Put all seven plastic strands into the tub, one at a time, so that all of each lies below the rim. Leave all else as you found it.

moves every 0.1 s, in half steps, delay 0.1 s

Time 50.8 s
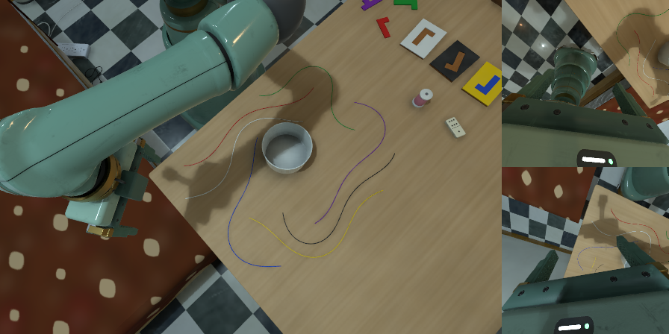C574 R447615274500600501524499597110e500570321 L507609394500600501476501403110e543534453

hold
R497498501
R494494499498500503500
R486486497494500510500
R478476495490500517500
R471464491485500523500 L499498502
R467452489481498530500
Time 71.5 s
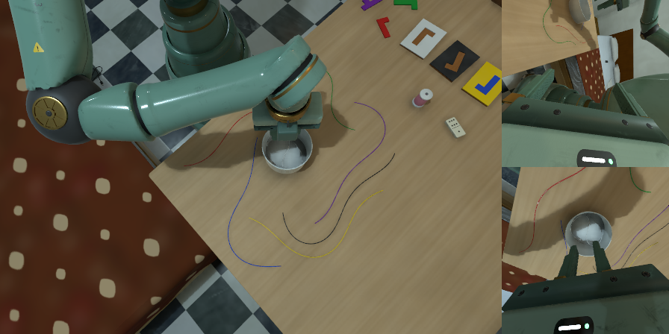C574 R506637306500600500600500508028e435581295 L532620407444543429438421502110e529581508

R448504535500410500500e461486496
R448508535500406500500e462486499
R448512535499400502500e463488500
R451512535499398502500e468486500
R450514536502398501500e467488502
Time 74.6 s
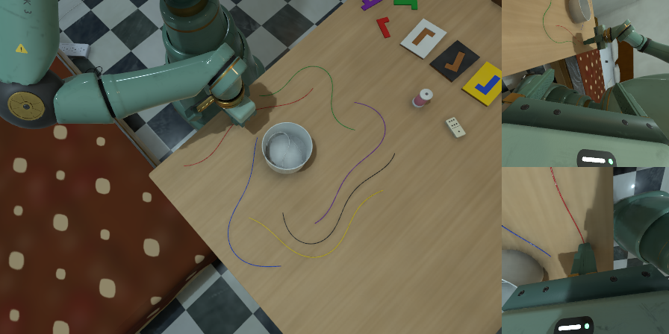C574 R479666327500600500428500569000e416586304 L532620407444543429438421502110e529581508

hold
hold
hold
R500470500
R500438500
R500412500500502500495
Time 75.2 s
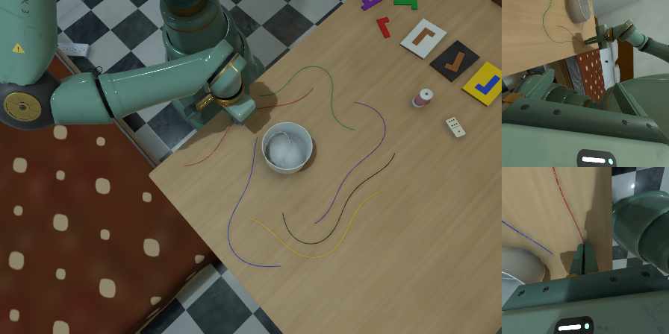C574 R479660327500600500428500569002e416582301 L532620407444543429438421502110e529581508

R500400500500506500500
R500394500500514500500e514426455
R501394498502524501500e519420458
R509394491502540501500e530410459
R522392480501556503500e538400460
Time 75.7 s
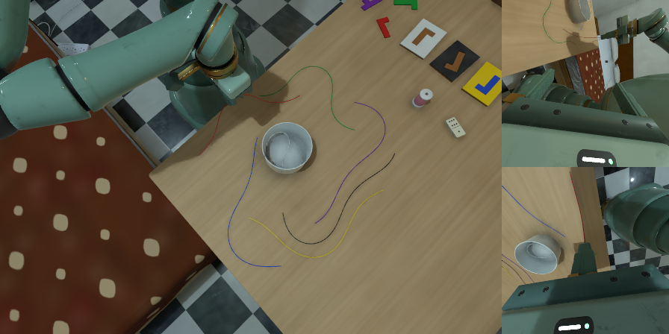C574 R480636327501600500437501578000e418567292 L532620407443543429438421502110e529581508

R533392477501574503500e533416470
R538392477502588501500e524432481
R535392483500598500500e524436486
R531396490500602500500
R535412490502600501500
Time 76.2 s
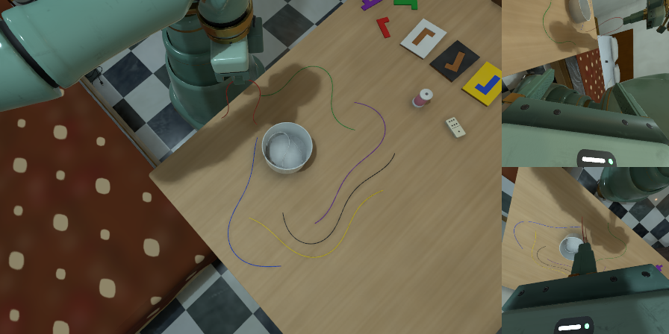C574 R489606322501600499515501599000e427543284 L532620407444543429438421502110e529581508

R544432483502596501500
R549458477500584500500
R549482477500568500500e543428505
R541494479501550498500
R529498484501532498500
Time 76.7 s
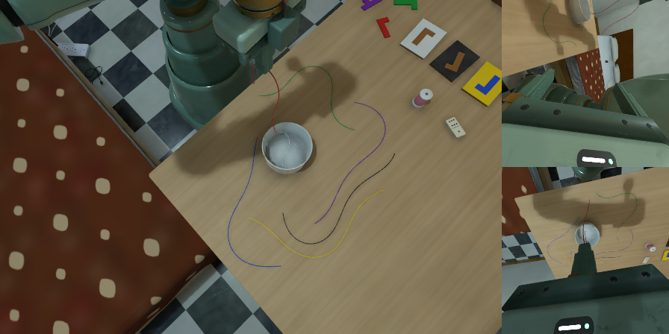C574 R499597318500600500572501570000e437525284 L532620407444543429438421502110e529581508

R517498491500518500500
R506500497500508500500
R503500499
hold
hold
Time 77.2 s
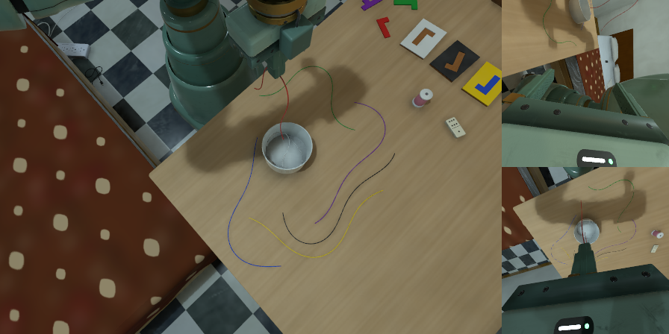C574 R503596316500600500579500561000e440521285 L532620407444543429438421502110e529581508

hold
hold
hold
hold
hold
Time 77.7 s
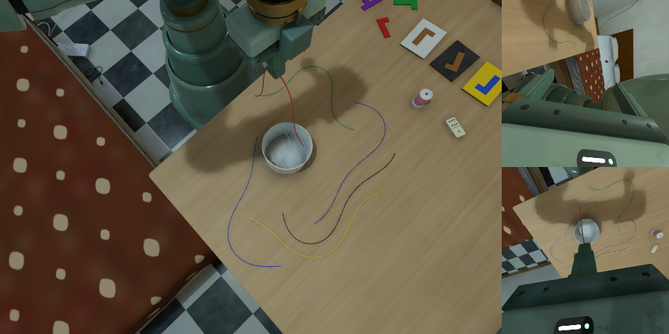C574 R503596316500600500579500561000e440521285 L532620407444543429438421502110e529581508

hold
hold
hold
hold
hold
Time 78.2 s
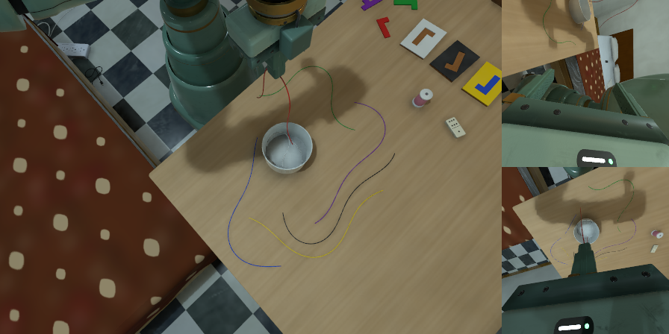C574 R503596316500600500579500561000e440521285 L532620407444543429438421502110e529581508

hold
hold
hold
hold
hold
